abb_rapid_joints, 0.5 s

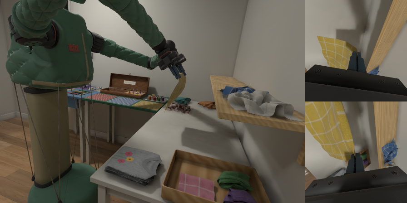R joints 109 27 -111 114 -119 72 6, 790 10 1135, 61 -2 -79, 79 -2 61, 3. L joints 66 53 -60 120 -126 80 143, 790 221 1135, 60 -13 -79, 79 -9 61, 2. Torso joints 753. Base. Camera 931 -849 1213, -29 92 -25, 94 32 8
T_ROB_R: MoveAbsJ [109.0,26.9,-111.3,113.5,-119.1,72.0,6.3], vmax, fine, tool0;
T_ROB_R: g_MoveTo 2.7;
T_ROB_L: MoveAbsJ [66.0,53.3,-60.5,120.3,-126.2,80.0,143.3], vmax, fine, tool0;
T_ROB_L: g_MoveTo 2.0;
Set_torso [753.2];
Set_base [0.0,0.0,0.0];

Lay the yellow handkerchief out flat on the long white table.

T_ROB_R: MoveAbsJ [106.7,26.5,-112.8,114.1,-119.9,71.3,8.2], vmax, fine, tool0;
T_ROB_R: g_MoveTo 5.2;
T_ROB_L: MoveAbsJ [63.4,53.9,-61.6,120.7,-126.7,78.9,144.0], vmax, fine, tool0;
T_ROB_L: g_MoveTo 5.4;
